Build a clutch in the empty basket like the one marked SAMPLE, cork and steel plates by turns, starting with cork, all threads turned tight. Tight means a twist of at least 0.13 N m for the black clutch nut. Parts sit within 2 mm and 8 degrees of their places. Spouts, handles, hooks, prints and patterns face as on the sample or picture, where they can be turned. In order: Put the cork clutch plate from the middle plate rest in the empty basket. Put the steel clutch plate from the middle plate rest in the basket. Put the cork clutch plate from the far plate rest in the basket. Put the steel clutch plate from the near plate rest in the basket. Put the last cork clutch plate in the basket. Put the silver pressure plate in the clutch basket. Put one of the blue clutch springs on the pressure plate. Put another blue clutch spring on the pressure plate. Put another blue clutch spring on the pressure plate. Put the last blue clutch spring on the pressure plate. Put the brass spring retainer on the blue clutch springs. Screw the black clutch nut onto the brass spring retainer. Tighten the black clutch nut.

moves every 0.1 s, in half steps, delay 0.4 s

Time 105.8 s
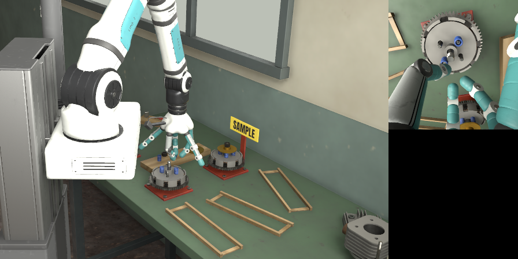C523 R492693657500600500550500586022t500481646i612464630m511515647r489515646l388464630e470542612

R496508594502530500500
R498518580502526500500
R499530558502520500500
R497532536502514500500
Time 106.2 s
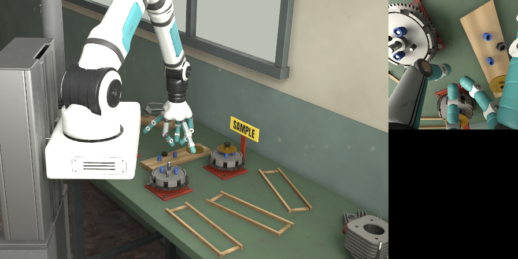C523 R491692680500600499570500571022t500481646i613464629m511515647r489515646l387463629e468550621

R498526516502508500500
R499516506502504498500
hold
R498498498500500500500
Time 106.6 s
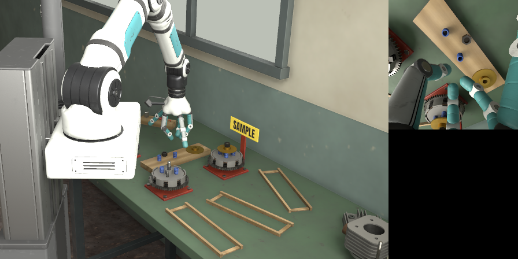C523 R491696698500600499583500556022t500481646i613464629m511515647r489515646l387463629e468561630

hold
hold
R498510498
R498522498
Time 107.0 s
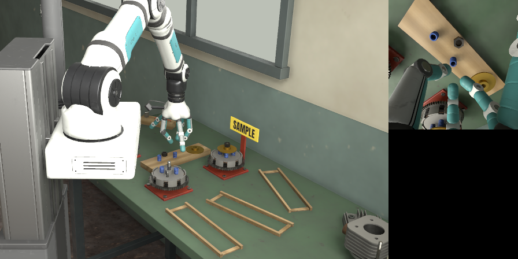C523 R491701701500600500585500552022t500481646i613464629m511515647r489515646l387463629e468565632

R498536498
R498542498
R498542498
R500532498
R500520498
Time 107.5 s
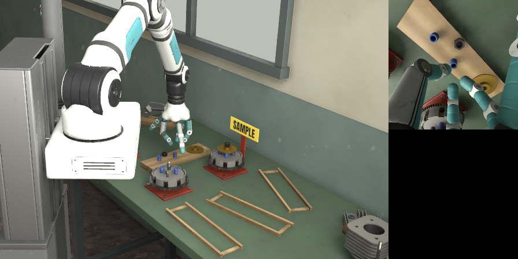C523 R491703701500600500585500552022t500481646i613464629m511515647r489515646l387463629e468567633

R498510498
R498504498
hold
hold
